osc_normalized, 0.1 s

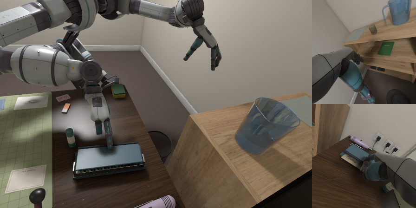R 555 -597 31, 14 -12 -98, 61 -78 18, 0, tips 44 96 117, 40 145 146, 8 50 80. L 819 -156 271, 0 0 -100, -100 0 0, 119, tips 22 14 152, 30 -130 154, 6 -130 154. Camera 828 -983 606, -16 76 -63, 92 35 18

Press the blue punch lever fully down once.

[0.011, -0.019, 0.053, 0.000, 0.000, 0.000, 1.00, 0.000, 0.000, 0.000, 0.000, -0.010, 0.001, 0.000, 0.000, 0.000, 0.000, 0.000, 0.000, 0.000, 0.000, 0.000, -1.00, 0.000, 0.000, 0.000, 0.000, 0.000, 0.000, 0.000, 0.000, 0.000]
